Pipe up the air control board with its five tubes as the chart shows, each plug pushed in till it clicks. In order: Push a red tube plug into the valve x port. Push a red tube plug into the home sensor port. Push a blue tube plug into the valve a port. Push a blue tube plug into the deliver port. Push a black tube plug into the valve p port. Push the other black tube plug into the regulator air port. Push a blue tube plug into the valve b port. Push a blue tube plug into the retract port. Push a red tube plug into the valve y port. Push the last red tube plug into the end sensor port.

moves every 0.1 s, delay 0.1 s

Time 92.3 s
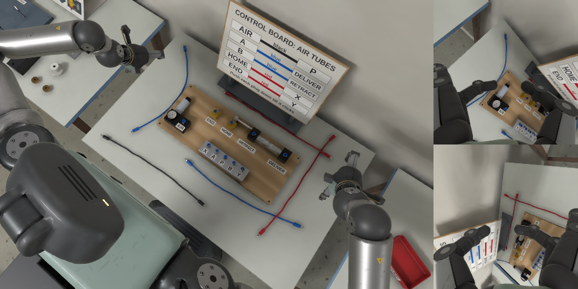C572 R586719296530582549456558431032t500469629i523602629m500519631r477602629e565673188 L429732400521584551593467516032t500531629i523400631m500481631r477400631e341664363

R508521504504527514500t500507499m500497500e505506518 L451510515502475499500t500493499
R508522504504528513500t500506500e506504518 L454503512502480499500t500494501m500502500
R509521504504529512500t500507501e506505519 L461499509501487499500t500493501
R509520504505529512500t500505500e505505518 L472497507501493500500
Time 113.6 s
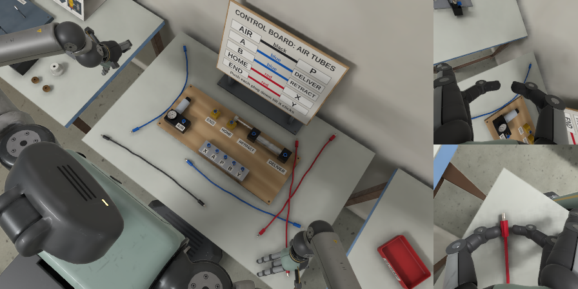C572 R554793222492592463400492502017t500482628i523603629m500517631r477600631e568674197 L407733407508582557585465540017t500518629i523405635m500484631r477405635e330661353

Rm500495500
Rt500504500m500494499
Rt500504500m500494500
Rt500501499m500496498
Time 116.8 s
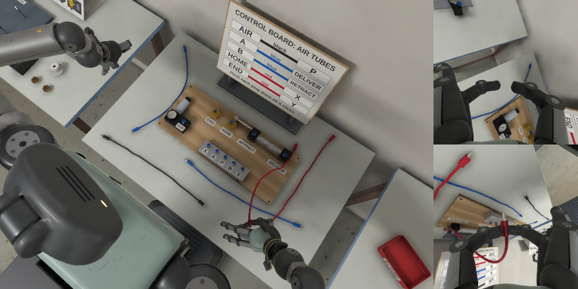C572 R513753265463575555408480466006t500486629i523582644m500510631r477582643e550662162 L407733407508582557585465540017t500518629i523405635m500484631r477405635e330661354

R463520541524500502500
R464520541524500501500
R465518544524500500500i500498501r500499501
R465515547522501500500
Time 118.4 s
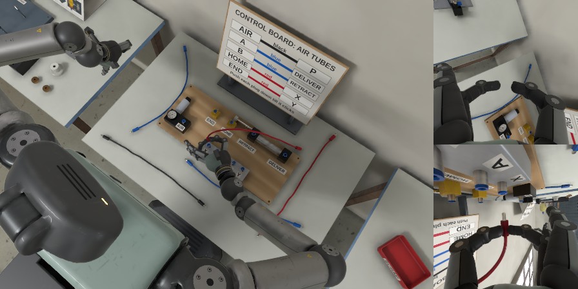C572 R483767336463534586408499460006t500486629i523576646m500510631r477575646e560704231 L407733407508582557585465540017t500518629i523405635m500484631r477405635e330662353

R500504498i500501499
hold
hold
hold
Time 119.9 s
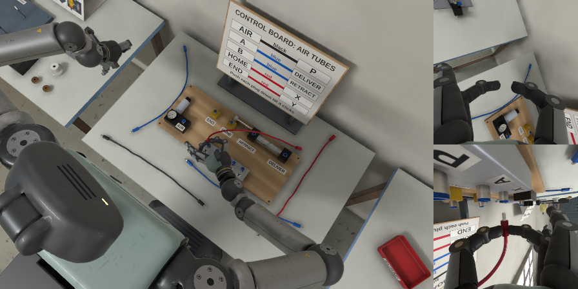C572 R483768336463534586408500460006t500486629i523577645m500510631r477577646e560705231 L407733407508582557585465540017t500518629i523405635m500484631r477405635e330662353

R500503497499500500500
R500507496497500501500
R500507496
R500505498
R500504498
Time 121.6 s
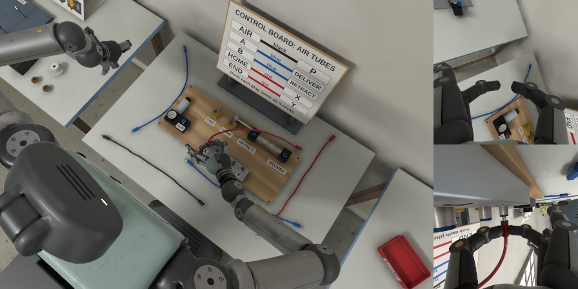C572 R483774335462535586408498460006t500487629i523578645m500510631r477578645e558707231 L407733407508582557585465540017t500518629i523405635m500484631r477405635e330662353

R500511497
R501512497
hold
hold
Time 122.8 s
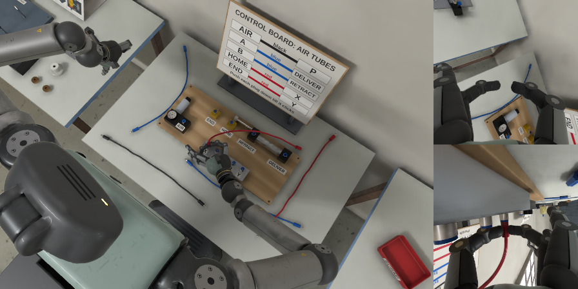C572 R483776335462536585408498460006t500487629i523578645m500510631r477578645e558708231 L407733407508582556585465540017t500518629i523405635m500484631r477405635e330662354

hold
Rt500514491i500499500m500478484
Rt500514490m500478483
Rt500508495m500487492
Rt500501500i500501500m500498500
Rt500499500m500501500
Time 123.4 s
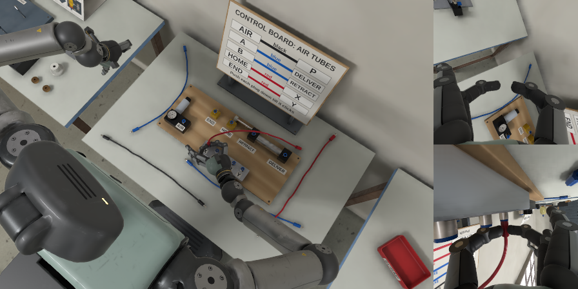C572 R483776334462536585408498460006t500486630i523578645m500510632r477578645e558707231 L407733407508582557585465540017t500518629i523405635m500484631r477405635e330661353

hold
Rt500499499m500501499
Rt500499499m500501499
Rt500496499i500501499m500505500r500502499
Rt500494499i500513493m500506499r500512494
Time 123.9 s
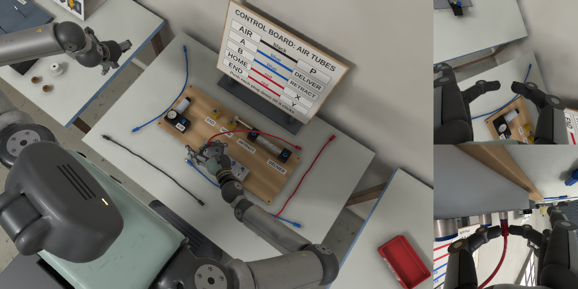C572 R483776334462536585408498460011t500484629i523578645m500512631r477578645e558707231 L407733407508582557585465540017t500518629i523405635m500484631r477405635e330662353

Rt500496500i500516490r500514492
Rt500499500i500514492m500502499r500517490
Rt500501500i500513491r500512492
Ri500509493r500509494
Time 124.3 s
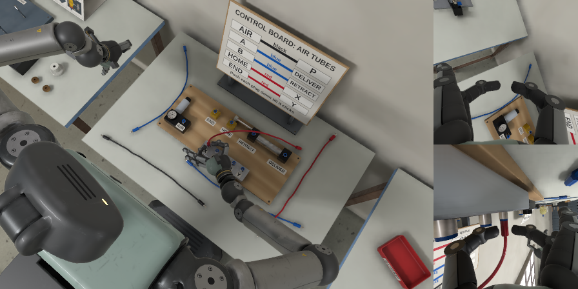C572 R483776334462536585408498460019t500480629i523595635m500517630r477595635e558707231 L407733407508582557585465540017t500518629i523405635m500484631r477405635e330662353

Rt500501500i500507494r500507494
hold
hold
R502498495r500502498
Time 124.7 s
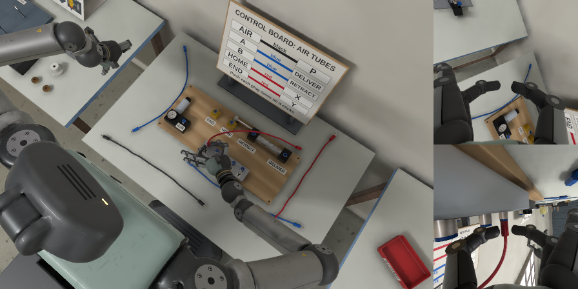C572 R483776334462536585408498460018t500481629i523602630m500517630r477601630e558707231 L407733407508582557585465540017t500518629i523405635m500484631r477405635e330662353

R505497490i500501499
R511495481e508489487
R518491473499500498500
R528485471497498490500
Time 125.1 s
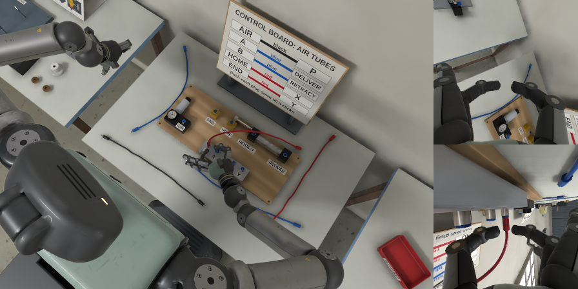C572 R488773327463537585408499461018t500481629i523602629m500517630r477602629e561703225 L407733407508582556585465540017t500518629i523405635m500484631r477405635e330661353

R536481473495496482500
R540479478492494476500
R539480483490492473500
R541481486489490472500e512454489
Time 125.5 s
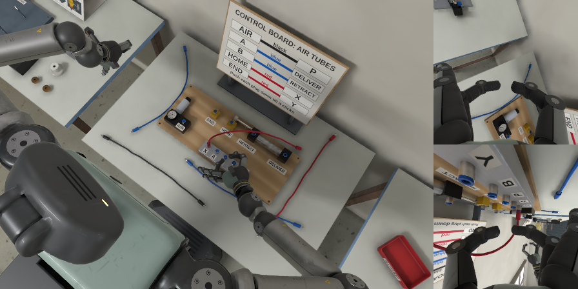C572 R506765317473560576418527450018t500481629i523602629m500517630r477602629e569684213 L407733407508582557585465540017t500518629i523405635m500484631r477405635e330661353

R542483489488489473500e509458496
R544486493487488474500e508461504
R545491496486487475500
R546495504485486475500
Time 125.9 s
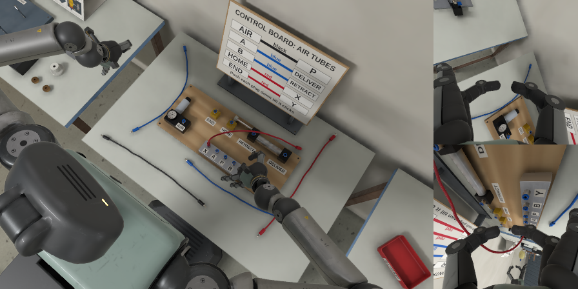C572 R526761314487580558443542429018t500481629i523602629m500517630r477602629e572668213 L407733407508582557585465540017t500518629i523405635m500484631r477405635e330662353

R545499512484485477500
R543502518483484479500
R541504522482484479500
R539506526481483480500e487479571
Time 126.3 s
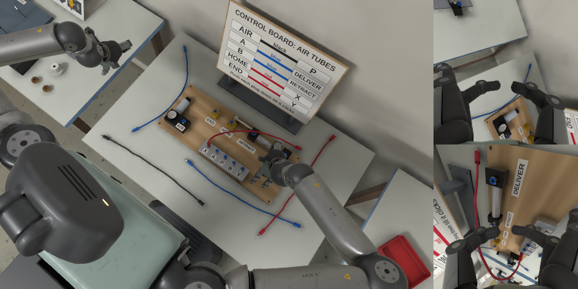C572 R545763321503594535476535409018t500481629i523602629m500517630r477602629e572659233 L407733407508582557585465540017t500518629i523405635m500484631r477405635e330662353

R537507527480482482500
R536508528479482484500
R535510527479482486500e469504568
R535513526479483488500e465515563 L500499498
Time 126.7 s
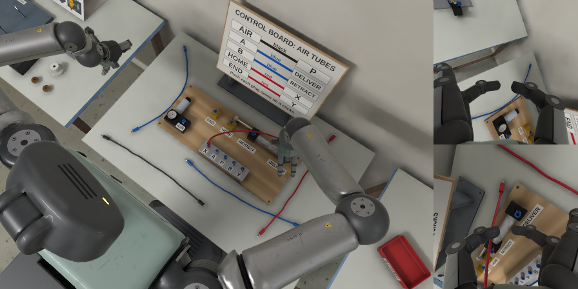C572 R561768333519598508508507401018t500481629i523602629m500517630r477602629e562655262 L407733407508582557585465540017t500518629i523405635m500484631r477405635e330661353

R533516522480484490500
R525520514485488493500
R517522507492493496500
R509523498496497498500e487528510
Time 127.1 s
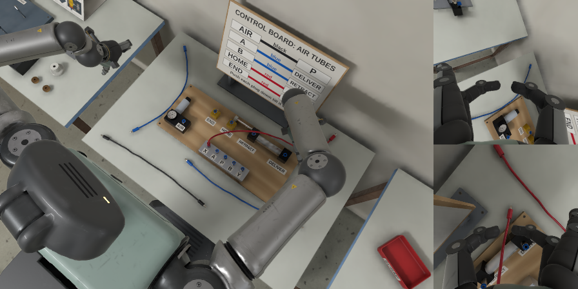C572 R571775338526596493523487403018t500481629i523602629m500517630r477602629e548664281 L407733407508582556585465540017t500518629i523405635m500484631r477405635e330662353

R504518494499499499500
R502510494
R501503498
hold
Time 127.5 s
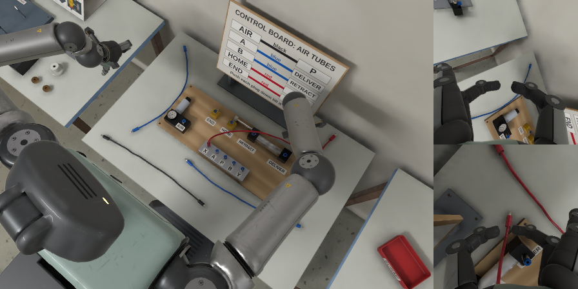C572 R572780337527596492523486404018t500481629i523602629m500517630r477602629e548669281 L407733407508582557585465540017t500518629i523405635m500484631r477405635e330661353

hold
hold
hold
hold
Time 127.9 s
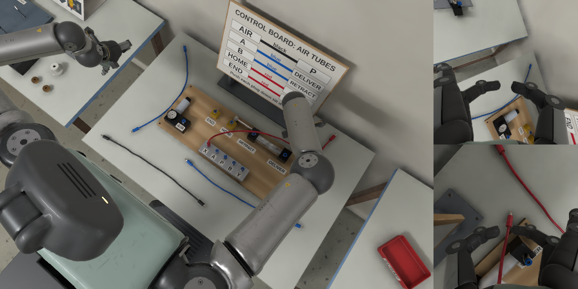C572 R572781337527596492523486404018t500481629i523602629m500517630r477602629e548669281 L407733407508582556585465540017t500518629i523405635m500484631r477405635e330661353

R500508494500500501500
R500516491501499502500
R500519491501499503500
R502516493
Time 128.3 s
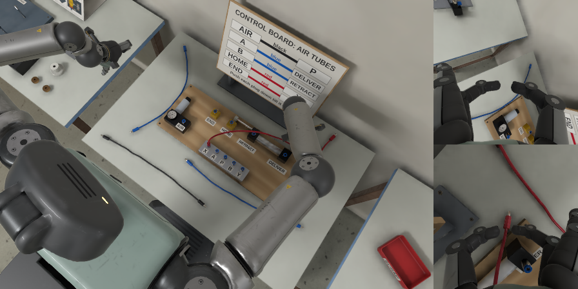C572 R572786335525597493525487404018t500481629i523602629m500517630r477602629e549672279 L407733407508582557585465540017t500518629i523405635m500484631r477405635e330661353

R501513495
R500508496
R500503497
hold
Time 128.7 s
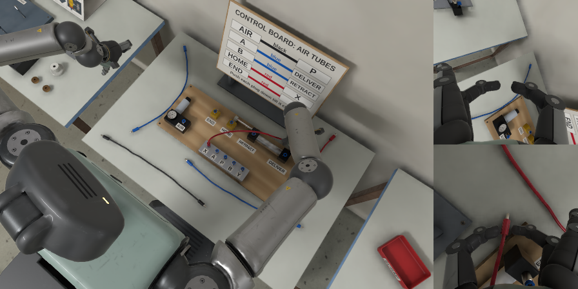C572 R572790333524597493525487404018t500481629i523602629m500517630r477602629e548675279 L407733407508582557585465540017t500518629i523405635m500484631r477405635e330661353

hold
hold
Rt500503500m500497500
R500499499t500505500m500495500
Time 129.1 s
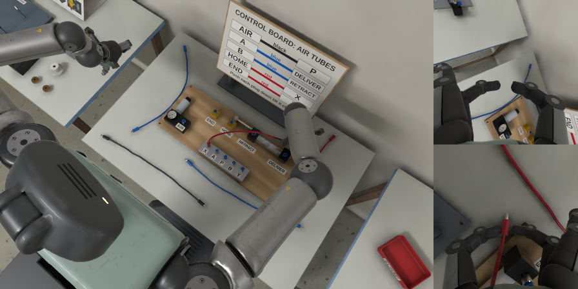C572 R572790333524597493525487404017t500482629i523602629m500516630r477602629e549675279 L407733407508582557585465540017t500518629i523405635m500484631r477405635e330661353

hold
Rt500504500m500495500
Rt500500499m500498499
Rt500505496i500497503m500489493r500499502
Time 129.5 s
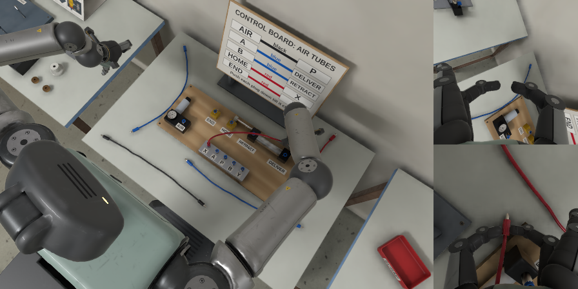C572 R572790333524597493525487404010t500485629i523602629m500513631r477602629e548675279 L407733407508582557585465540017t500518629i523405635m500484631r477405635e330661353

Rt500510493i500495504m500481487r500496503
Rt500513492i500494505m500479485r500494505
Ri500494505m500480486r500494505
Rt500513493i500494505m500479486r500494505
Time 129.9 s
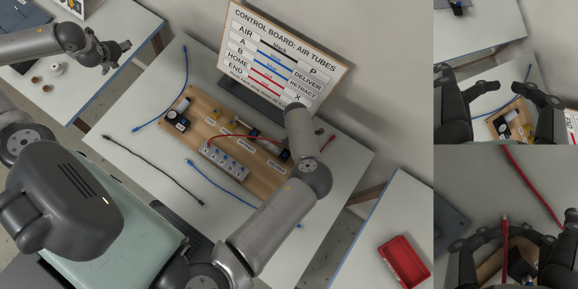C572 R572790333524597493525487404007t500486628i523597634m500511630r477598633e548675279 L407733407508582557585465540017t500518629i523405635m500484631r477405635e330661353

Ri500493505r500494505
Ri500493505m500478485r500493505
Rt500513492i500493504r500493504
R500498498i500493504r500493504
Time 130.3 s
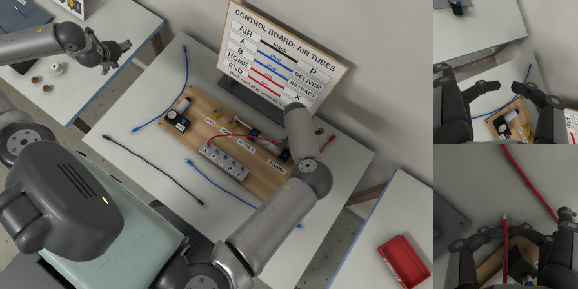C572 R572790333524597493525487404007t500486628i523589639m500511630r477590639e548675279 L407733407508582557585465540017t500518629i523405635m500484631r477405635e330661353

R500493499i500493504m500478484r500493504
R499486500i500493504r500493504
R495476501i500493503r500493504
R487467501r500494503
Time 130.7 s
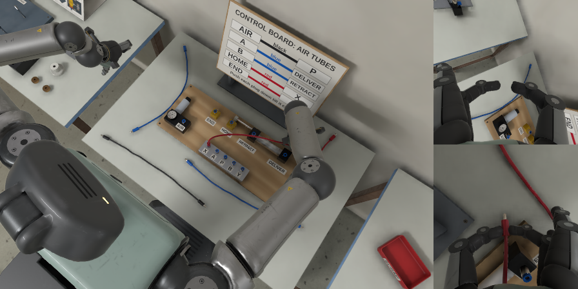C572 R571785334524597493525487404007t500487628i523581644m500511630r477582643e550671278 L407733407508582557585465540017t500518629i523405635m500484631r477405635e330661353

R472462500500501501500
R459462500501502506500
R450465501503506516500
R447473505505510524500
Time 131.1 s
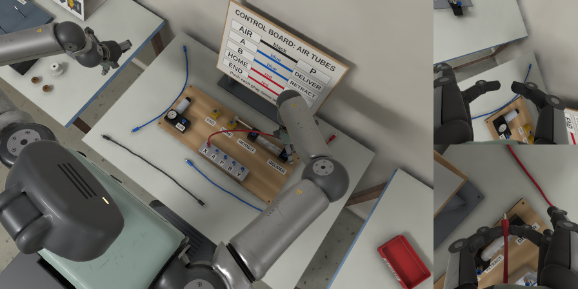C572 R555769335514599495522492403007t500487628i523578644m500511630r477579645e554661275 L406733407508582556585465540017t500518629i523405635m500484631r477405635e330661353

R447484512504512527500
R446493519503512529500
R444496526502512530500
R445496529502511530500
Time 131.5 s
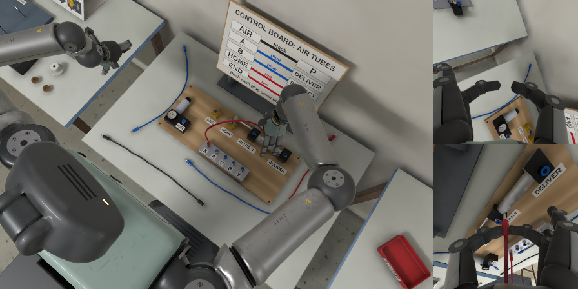C572 R530764344472596501504503400007t500487628i523578644m500511630r477579645e555666274 L407733407508582557585465540017t500518629i523405635m500484631r477405635e330661353

R449493528501510529500
R455493525500509526500
R464496520500507519500
R475503514500504512500
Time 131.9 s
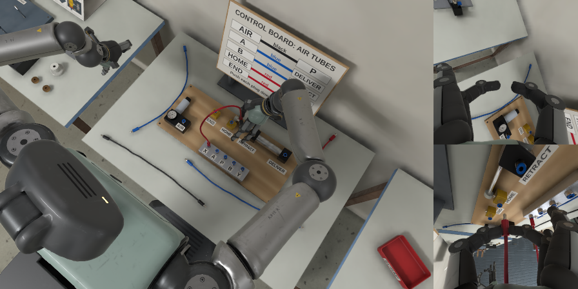C572 R510761356440580507490502400007t500487628i523578644m500511630r477579645e548676279 L407733407508582556585465540017t500518629i523405635m500484631r477405635e330661353

R484513508500502506500
R492519503
R497516500
R500510498
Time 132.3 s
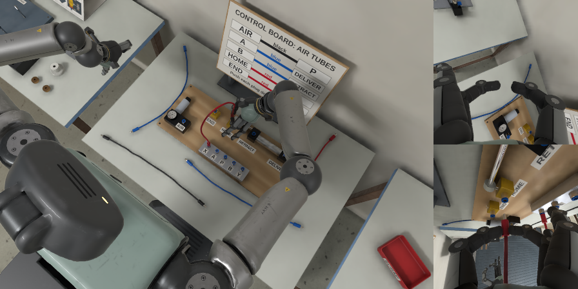C572 R506768358436577508488501401007t500487628i523578644m500511630r477579645e543680283 L407733407508582556585465540017t500518629i523405635m500484631r477405635e330661353

hold
R500500498
hold
hold
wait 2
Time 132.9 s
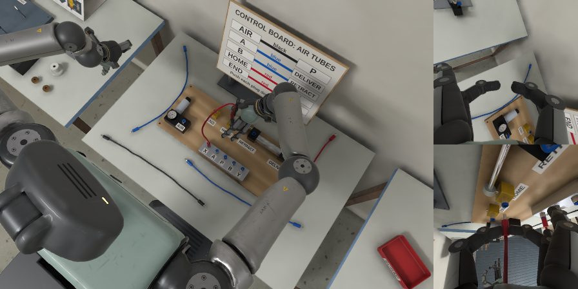C572 R506769358436577508488501401007t500487628i523578644m500511630r477579645e543681283 L407733407508582557585465540017t500518629i523405635m500484631r477405635e330661353

hold
R500504497499500500500
R500508497
R500508497499500500500
R500505498t500512493i500499501m500477483r500499500
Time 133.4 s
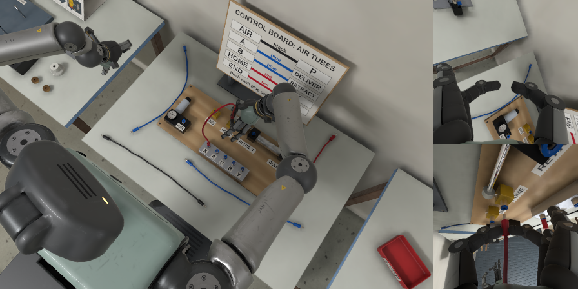C572 R506771358436577507489500401007t500487628i523578644m500511630r477579645e541682284 L407733407508582557585465540017t500518629i523405635m500484631r477405635e330661353

R500504498
R500505498
R500505498
R500504498
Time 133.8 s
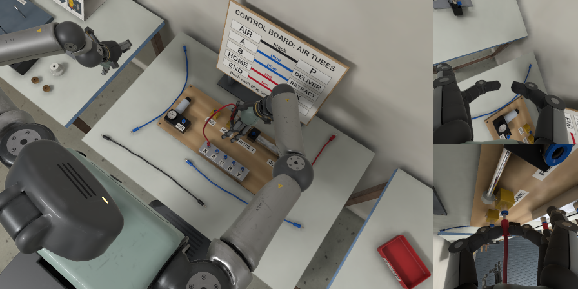C572 R506774358436577507489499401007t500486628i523577645m500511630r477577645e540683285 L407733407508582557585465540017t500518629i523405635m500484631r477405635e330661353

R500503497
hold
hold
R500505497
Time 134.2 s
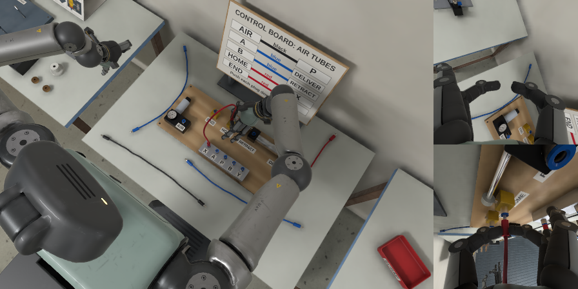C572 R506774358436577507489499401007t500486628i523577645m500511630r477578645e540683285 L407733407508582557585465540017t500518629i523405635m500484631r477405635e330661353

R500507497
R500508497
R500509497
R500511497
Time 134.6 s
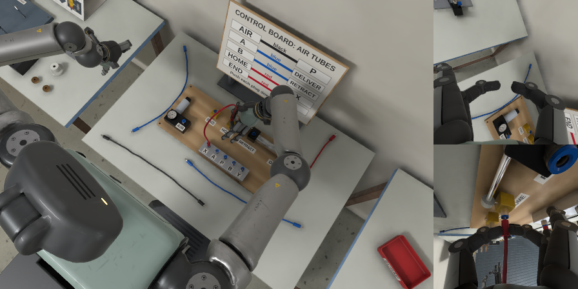C572 R506776358436577507488500401007t500486628i523577645m500511630r477578645e539684286 L407733407508582557585465540017t500518629i523405635m500484631r477405635e330661353

R500511497
R500510497t500513492m500478485
hold
hold
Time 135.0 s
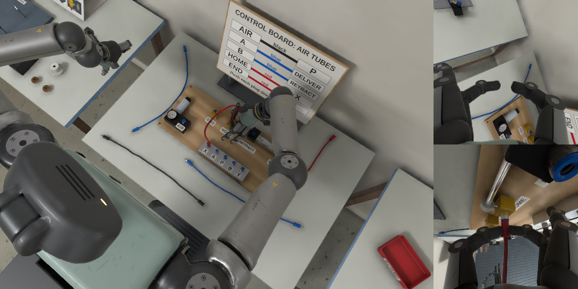C572 R506777358436577507489500401007t500486628i523577645m500511630r477578645e538685286 L406733407508582557585465540017t500518629i523405635m500484631r477405635e330661354

R500504497
R500502497
R500500497
R500498497
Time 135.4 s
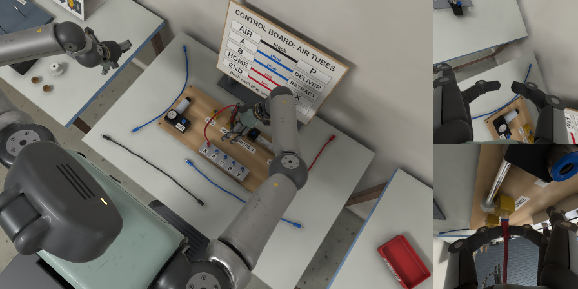C572 R506777358436577507489499401007t500486628i523577645m500511630r477578645e538685286 L407733407508582556585465540017t500518629i523405635m500484631r477405635e330662354

hold
hold
R499498497t500510494i500499500m500483489r500499501
Rt500507496i500498501m500488493r500497501
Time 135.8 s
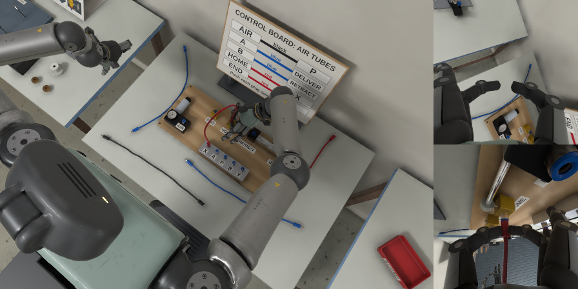C572 R506777358436577507489499401007t500486628i523577645m500511630r477578645e539685285 L407733407508582557585465540017t500518629i523405635m500484631r477405635e330661353

Rt500504498i500499500m500494497r500499501
Rt500501500i500501500m500499500r500501499
Rt500499500m500501500r500502499
hold
Rt500499500m500501500
Rt500499500i500501499m500502500r500502499
Rt500496500m500504500
R500499498t500496500
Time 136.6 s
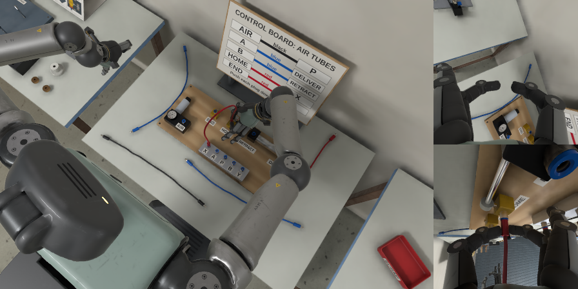C572 R506777358436577507489499401011t500484628i523578645m500513631r477578645e539685285 L407733407508582557585465540017t500518629i523405635m500484631r477405635e330661353

Rt500496500
Rt500499500i500508496r500507497
Ri500516491r500515492
Rt500501501i500517490r500515492
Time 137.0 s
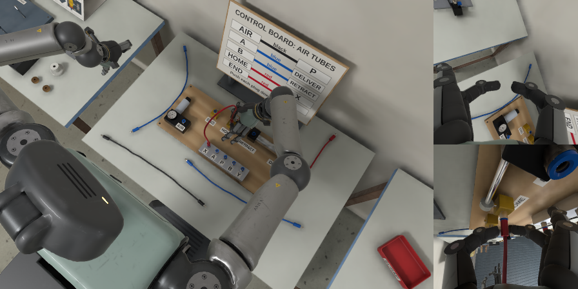C572 R506777358436577507488499401018t500481628i523582643m500516631r477582643e539685285 L407733407508582557585465540017t500518629i523405635m500484631r477405635e330661353

R500499498i500516490r500513491
Ri500510492r500510492
Ri500507495r500507494
R501497498r500506495
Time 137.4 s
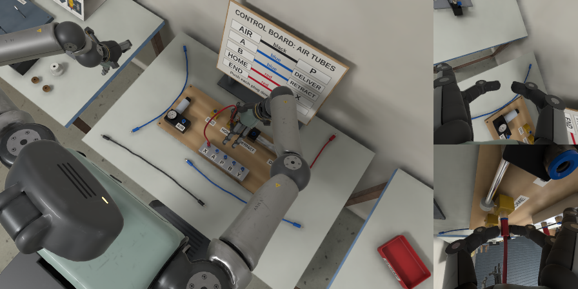C572 R506777358436577507489499401017t500481629i523599632m500516631r477598633e539685285 L407733407508582557585465540017t500518629i523405635m500484631r477405635e330661353

R504494498i500502498
R507488496i500501499
R510481492
R508476483497503500500
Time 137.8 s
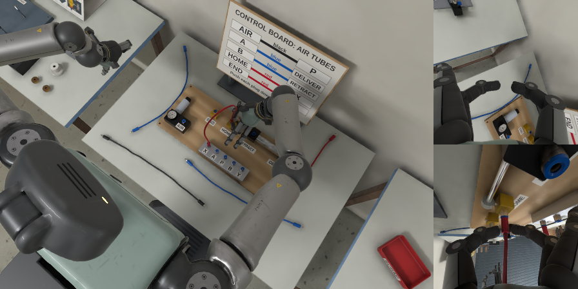C572 R508772357436577507488499401017t500482629i523602629m500516631r477602629e542682283 L407733407508582556585465540017t500518629i523405635m500484631r477405635e330661353

R502475472492509499500
R497477466487514499500
R494480465483519499500
R491483467481521498500e517500475
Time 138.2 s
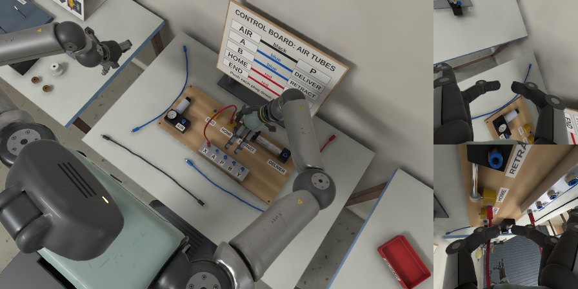C572 R509763346439579506473486405017t500482629i523603629m500516631r477602629e555681269 L407733407508582557585465540017t500518629i523405635m500484631r477405635e330661353

R488485468480522498500e513501479
R487485470481523498500e511501481
R485486470481523498500e510497484
R482486472481523498500e508492488
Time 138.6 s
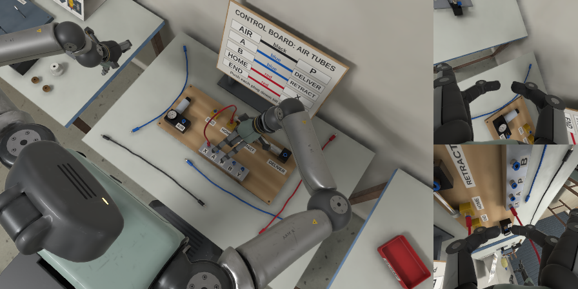C572 R503757333443582503442463427017t500482629i523603629m500516631r477602629e561680259 L407733407508582556585465540017t500518629i523405635m500484631r477405635e330661353

R479486474482524497500e505495493
R476486477482524497500e503491498
R473488479482524497500e500493503
R471488482482524496500e498492507
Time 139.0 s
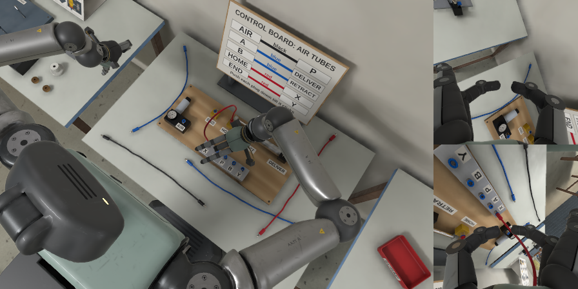C572 R492750321448586499419450470017t500482629i523603629m500516631r477602629e563677257 L407733407508582557585465540017t500518629i523405635m500484631r477405635e330661353

R469489485483524496500e495491514
R468491489484525496500e493493516
R467493492484525496500e489490523
R465495496484525496500e485493527
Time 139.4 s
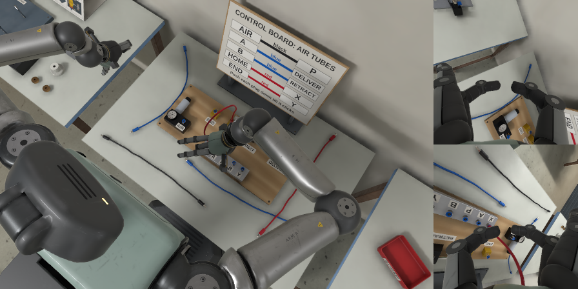C572 R479747316453588496412454513017t500482629i523603629m500516631r477602629e560673264 L407733407508582557585465540017t500518629i523405635m500484631r477405635e330662353

R465497501485526495500e480497531
R467500507485526495500e476494534
R469503513486526495500e473494534
R472506517486526495500e470499533
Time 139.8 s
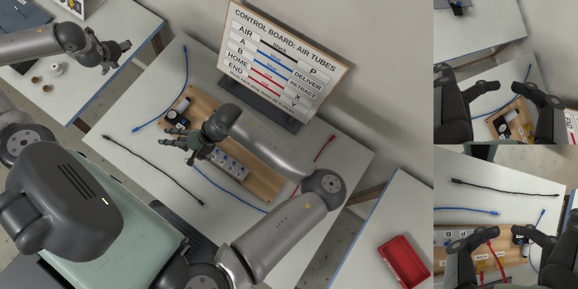C572 R464747320458590492423469555017t500482629i523603629m500516631r477602629e550671278 L407733407508582557585465540017t500518629i523405635m500484631r477405635e330661353

R473508519487526494500e468495532
R475509520488524494500e467496529
R475509523490521495500e464501528
R478508520493515497500e470504520
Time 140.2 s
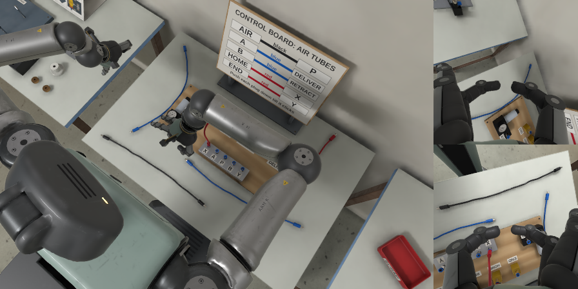C572 R454750328462592489443486581017t500482629i523603629m500516631r477602629e535670292 L407733407508582557585465540017t500518629i523405635m500484631r477405635e330661354

R484506515497508498500
R490503508
R496501502501501500500
hold
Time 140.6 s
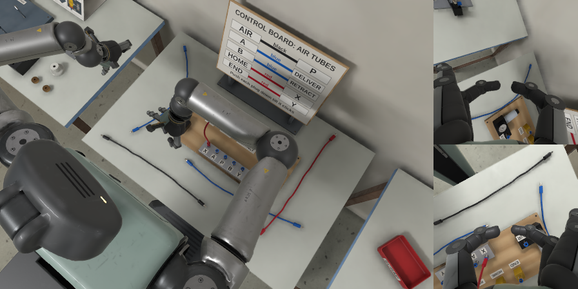C572 R447753334463592488452492587017t500482629i523603629m500516631r477602629e529671295 L407733407508582556585465540017t500518629i523405635m500484631r477405635e330661354

hold
hold
B499503500
B495512501
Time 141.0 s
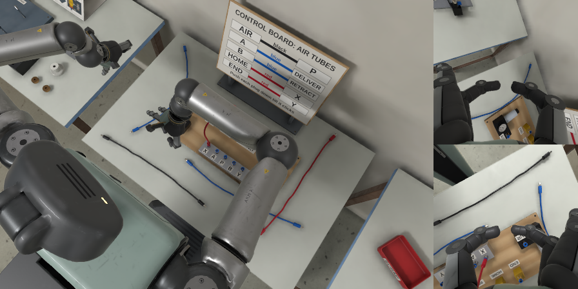C572 R447753335463592489452491587017t500482629i523603629m500516631r477602629e529671296 L407733407508582557585465540017t500518629i523405635m500484631r477405635e330661354

B490525501
B486538501
B483546502
B481550503
